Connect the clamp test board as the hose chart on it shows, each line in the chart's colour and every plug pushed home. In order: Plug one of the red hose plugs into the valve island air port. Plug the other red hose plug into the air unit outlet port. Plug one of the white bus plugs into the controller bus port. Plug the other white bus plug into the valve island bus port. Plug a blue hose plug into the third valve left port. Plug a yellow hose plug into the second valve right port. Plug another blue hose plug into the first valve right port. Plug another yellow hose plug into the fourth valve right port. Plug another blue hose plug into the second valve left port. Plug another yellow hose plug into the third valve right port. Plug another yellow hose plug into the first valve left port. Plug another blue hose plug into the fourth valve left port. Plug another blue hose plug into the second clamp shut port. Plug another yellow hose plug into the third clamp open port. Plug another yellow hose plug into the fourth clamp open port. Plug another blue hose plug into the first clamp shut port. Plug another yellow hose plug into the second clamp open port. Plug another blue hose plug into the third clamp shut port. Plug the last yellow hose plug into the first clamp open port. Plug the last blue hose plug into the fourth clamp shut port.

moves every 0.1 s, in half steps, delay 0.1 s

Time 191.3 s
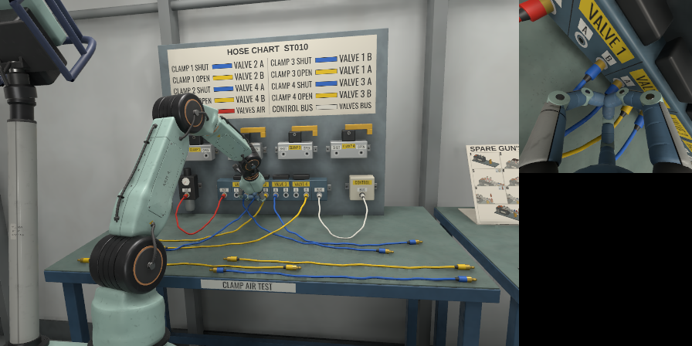C511 R490592589504575566598483512000t500491633i506502630m495508635e448506481

Ri490496493
hold
Rm515487484
R499500497t500510493i492497495m513489487
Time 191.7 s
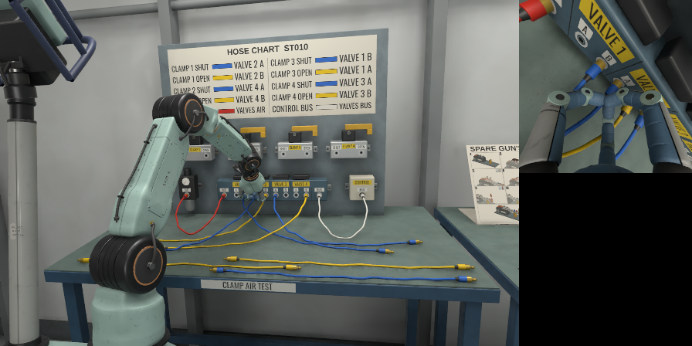C511 R490592589504575566598483512000t500491633i506502630m496508635e448506481

Rt500501496i499501499m503495493
Rt500493499i507506502m493501497
R499500494t500491500i509507503m490503498
R499500490t500491500m488503498
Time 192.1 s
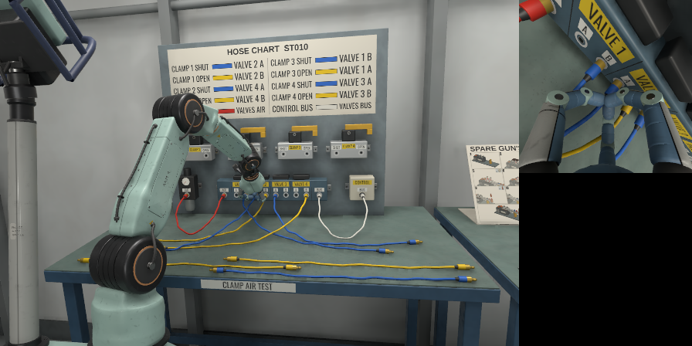C511 R490592589504575566598483512002t500490632i507503629m495508633e448506481

R499498487t500495501i502502502m491500501
R499494487t500492500i504502500m488502500
R498488485m490502501
R498476477
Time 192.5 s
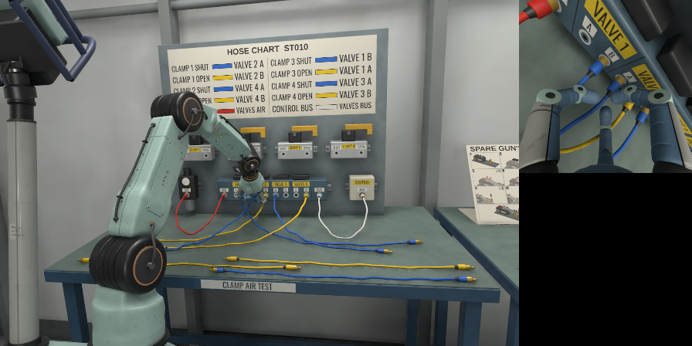C511 R490592587504574567598483512019t500481632i514509633m484509632e447505479

R497460467t500501500i501501500
R496456462501498498500t500503501m501500501
R493462462501494498500t500503500m504499500
R493466458499484497500m505499500
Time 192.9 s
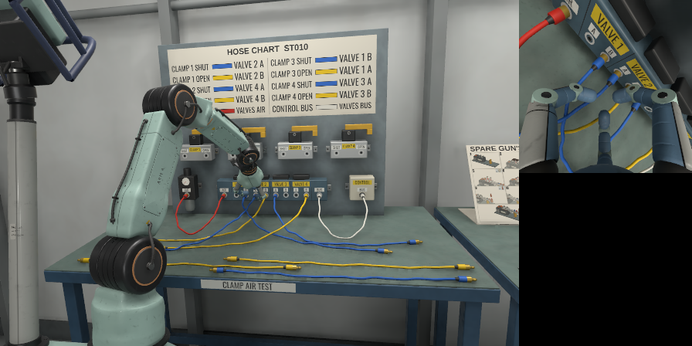C511 R489584580504574567598483512028t500478633i517510632m477511632e444500473

R497466448498474496500
R497470441497466493500
R496480439497462493500
R499494438499462494500
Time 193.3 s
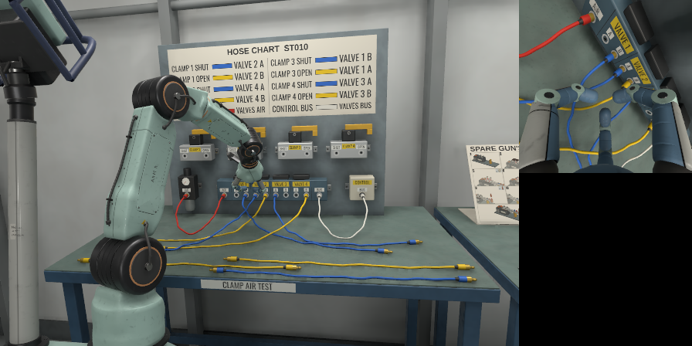C511 R487577569495575566593480530024t500480632i517510632m482510632e441496465

R501504437499462494500
R500512436497462493500
R500514436497462493500
R500516436497460493500
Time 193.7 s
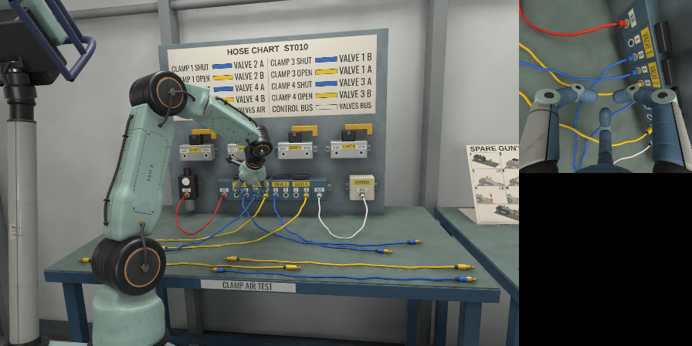C511 R486577555481576562580476555024t500480632i517510632m482510632e441494461

R501516437497460493500
R500518439496462495500
R500518439496462495500
R500516439497462493500
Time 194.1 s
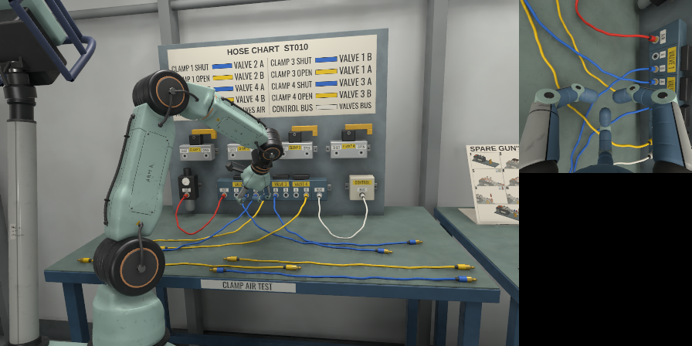C511 R485580541467578554560473576024t500480632i517510632m482510632e443494460

R500516436497462493500
R500516436497462493500
R500516436497460493500
R499516438497460493500
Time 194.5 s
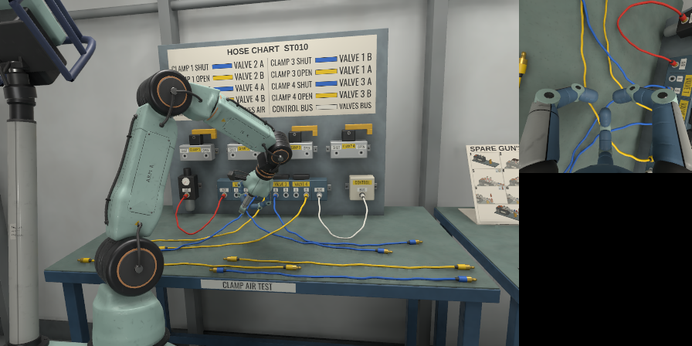C511 R484583527457580542535472589024t500480632i517510632m482510632e445495459

R499516438495462492500
R499516438495462492500
R499516438497462493500
R499518438497462493500
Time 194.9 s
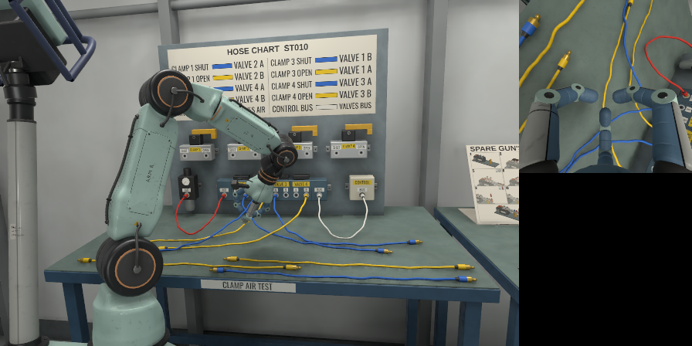C511 R483587513452583527506472596024t500480632i517510632m482510632e446495459

R498522440497460493500
R496540450497466493500
R493564462498474496500
R490570478498484496500
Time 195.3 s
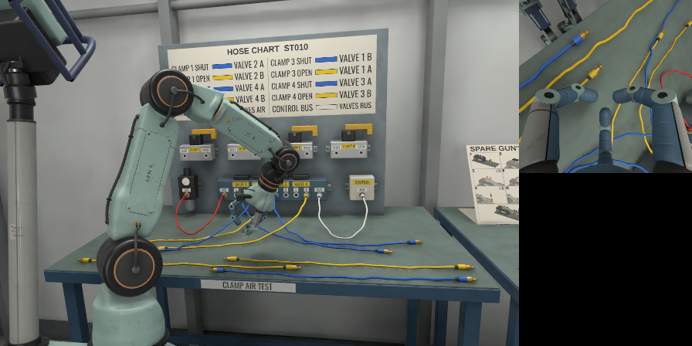C511 R482593500450586513479474594024t500480632i517510632m482510632e447495458

R492564490
R492546497
R494528501
R497514501
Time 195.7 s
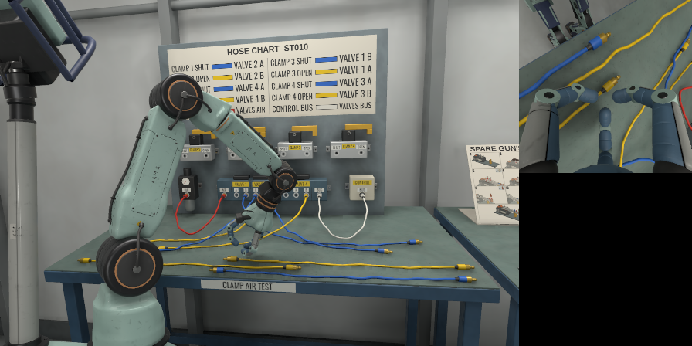C511 R480606497450586509472475593024t500480632i517510632m482510632e451497461

R500508500
hold
hold
hold
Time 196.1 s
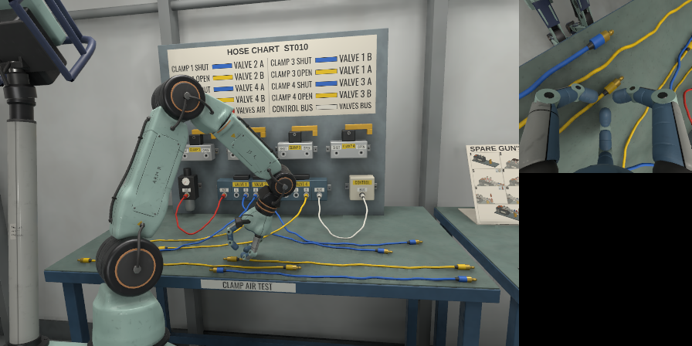C511 R480608497451587508472475593024t500480632i517510632m482510632e452498462

R497502501
R496506502
R495508504500498500500
R495508504
R493510503500498500500
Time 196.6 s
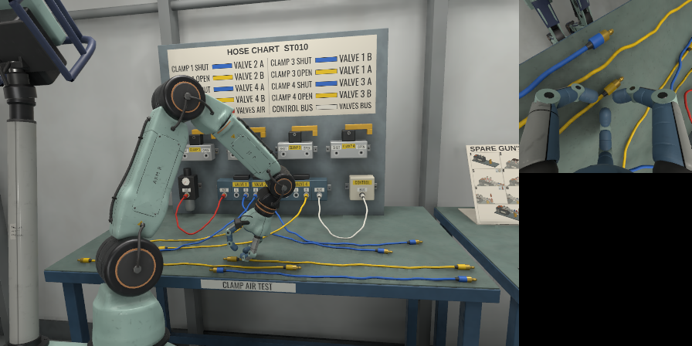C511 R480609497451587508471475592024t500480632i517510632m482510632e452498463

R492510505
R492508505500498500500
R495508504
R496508502500498500500
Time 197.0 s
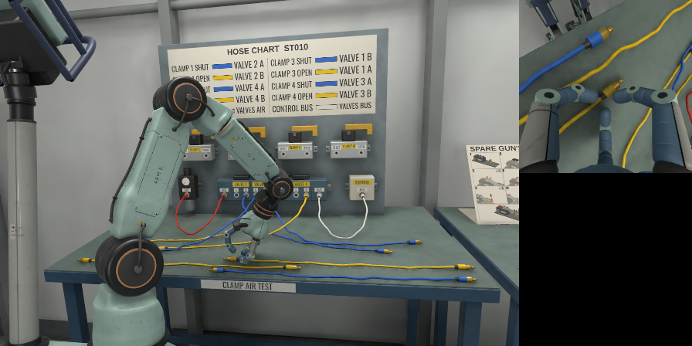C511 R478611498450587507470475592024t500480632i517510632m482510632e453498464

R496510502
R497510501
R499508502
R500508500
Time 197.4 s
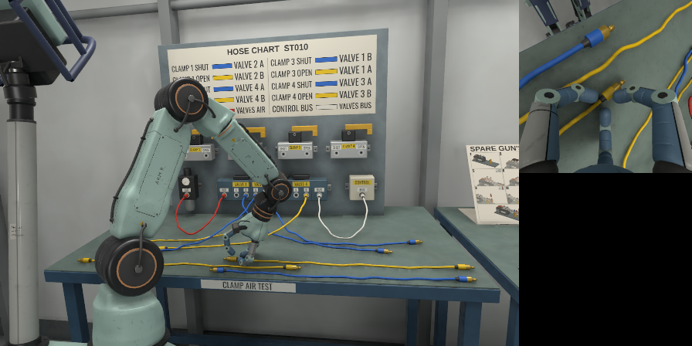C511 R477613499450587507469475592024t500480632i517510632m482510632e453499464

R500510500
R500500500
Ri500500501m500500501
hold
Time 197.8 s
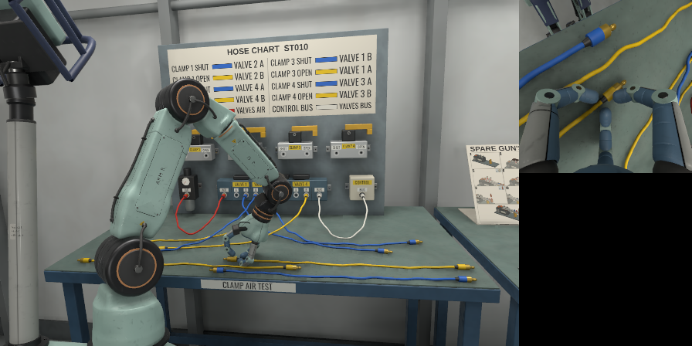C511 R477614499451587507469475592024t500480632i517510632m482510632e454499465

hold
hold
hold
R498506499t500502500i498498500m502499500
R498512499t500505500i496497500m505497500
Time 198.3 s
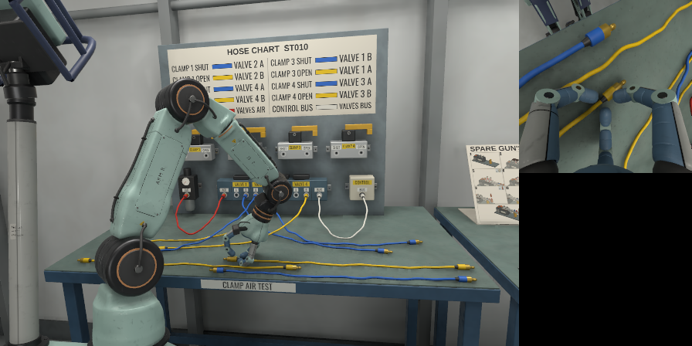C511 R477614499450587507469475592024t500480632i517510633m483510633e454499465

R500512500
R500514500t500504501m504497500
R500516500t500504501m504497500
Ri496498501m504497500
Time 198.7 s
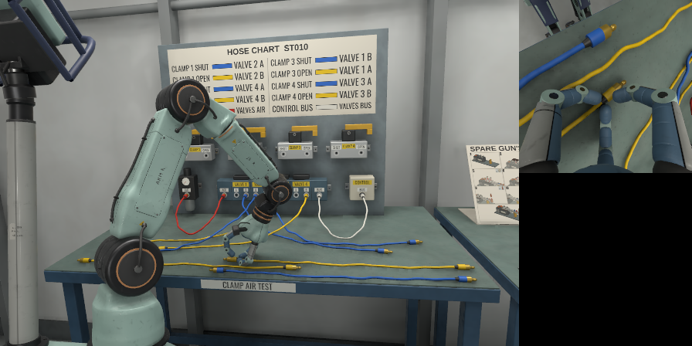C511 R477614498450586507469475592017t500485632i518510632m488507633e454499465

R499516502t500504500i500500501m504497500
Rt500499500i500500501m505497500
Ri500500501m502499500
R498512503t500503498i495497499m505497496
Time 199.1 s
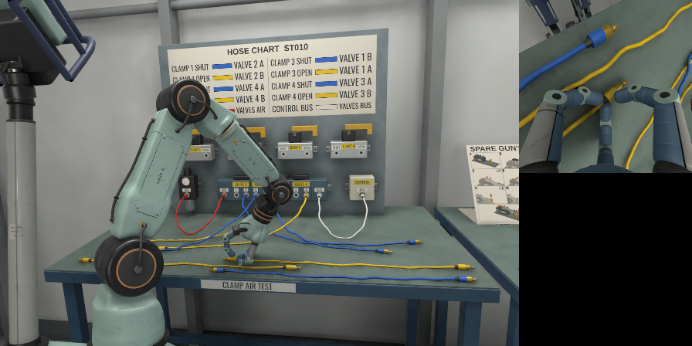C511 R477615498450586507469475592013t500488632i519511631m492505633e454499465

R499504502t500507496i490495496m509495492
R499490502t500510494i486493493m513493489
R502474501t500509495i488494494m511493490
R503462499t500506497i497498499m508494494
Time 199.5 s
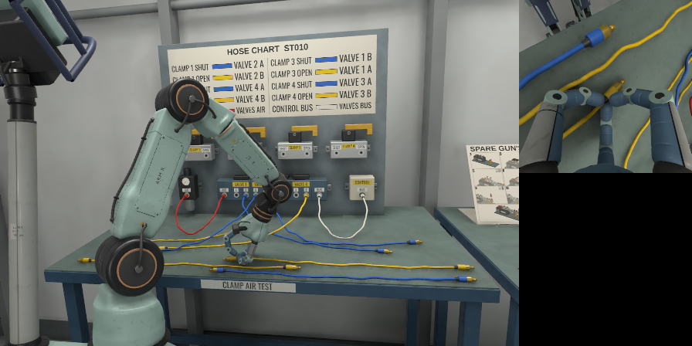C511 R477613499450587507469475592004t500490631i510506627m493506632e454499465

R507452500i502501503m507494495
R512450500t500503499i505502504m504495497
R510468499i503502503m505495497
hold
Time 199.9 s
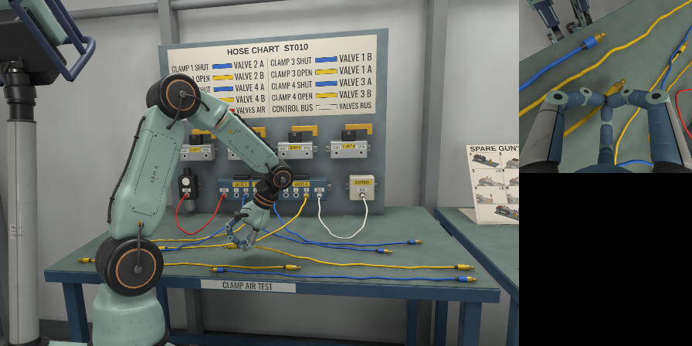C511 R479603498451587507469475592005t500490632i511506629m493506633e450497461

R500500500
Rt500504498
hold
R501498503i500500501m506495496
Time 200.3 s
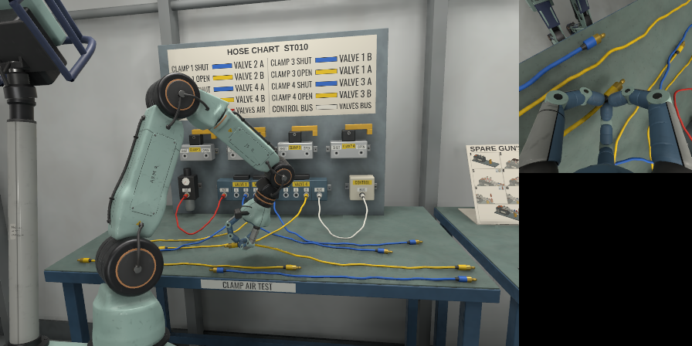C511 R479603498450587507469475592006t500490633i511507629m493506633e449496461

R503494511502508501500
R506486520501516503500
R509478531502526504500
R512472541505534503500
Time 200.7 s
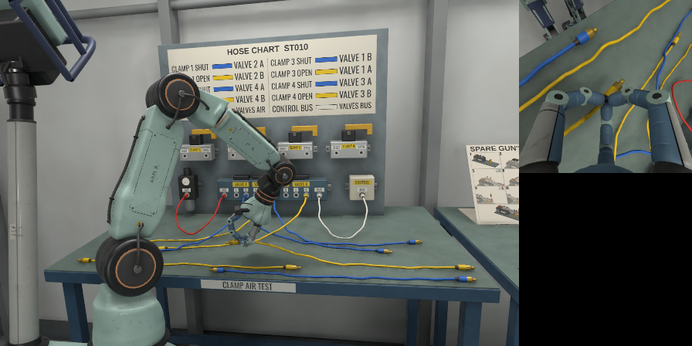C511 R480600502450586512477474594006t500490633i511507630m493506634e449496461

R515468545505536503500
R514468546505536503500
R515470547505536503500
R515472547505536503500
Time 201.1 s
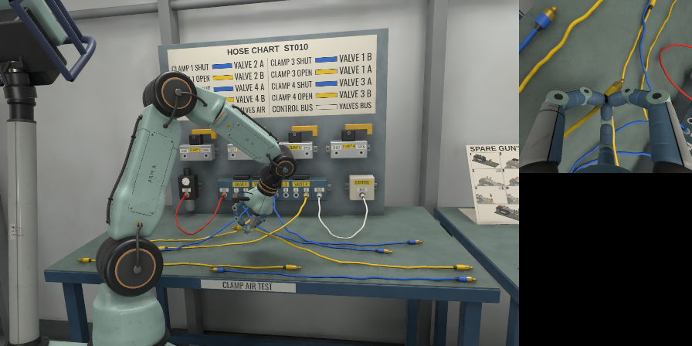C511 R484594512454584527504471596005t500490633i511507630m493506634e448495460

R515476547505536503500t500505497
R517478548505536503500
R520480548505538503500
R520482548505538503500m506494495
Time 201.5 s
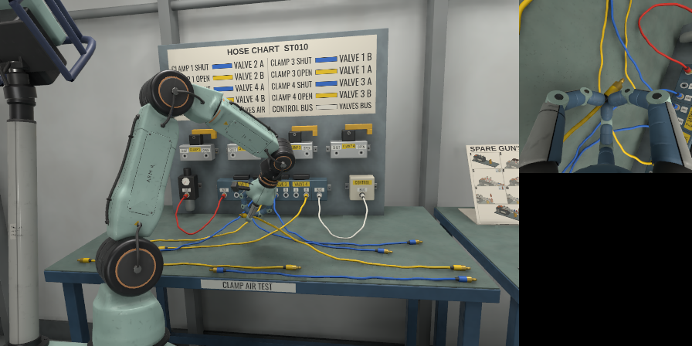C511 R488589523461582542530469590005t500490633i511507630m493506634e446495459

R520484550505536503500
R522486551505536503500
R525488551506538501500
R523490550506536501500
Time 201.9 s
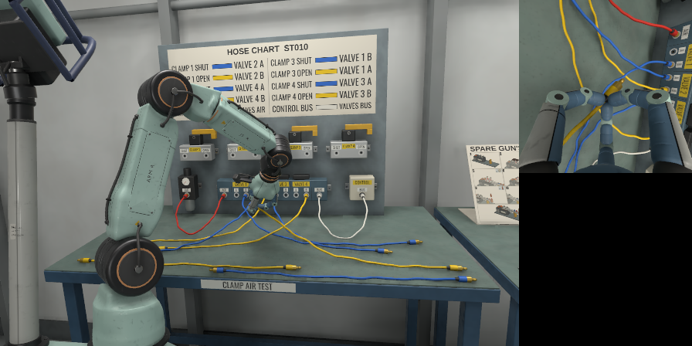C511 R493585534473580554555467577005t500490633i511507630m493506634e446495459

R524492548505536503500
R526496549505538503500
R526500549506536501500
R528502550506536501500
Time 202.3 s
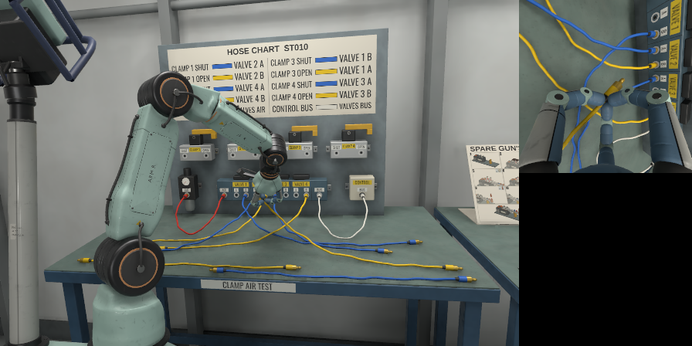C511 R500584546487578562574466558005t500490633i511507630m493506634e445495461

R530508547505536503500
R530512547505538503500
R531514548503536502500
R533516549503532502500
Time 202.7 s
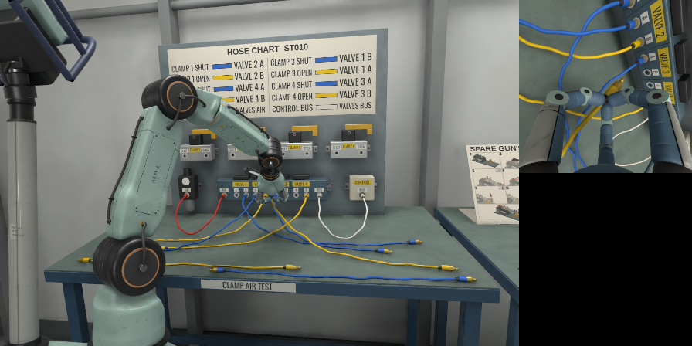C511 R507586556503575566588467534005t500490633i511507630m493506634e447497464

R539522555504524500500
R542526561503514499500
R533522556
R520516543501502498500
